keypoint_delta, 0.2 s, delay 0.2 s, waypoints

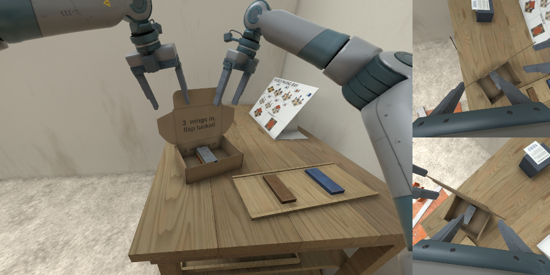R 78 149 559, -30 95 7, 71 17 68, 100. L -121 137 500, 17 94 29, 99 -17 -2, 100. Base. Head -8 28. Camera 389, 0 48 88, 100 0 0

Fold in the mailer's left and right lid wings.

R504491527498497493484497507 L499500501500499499501501497 B500500500 E500499
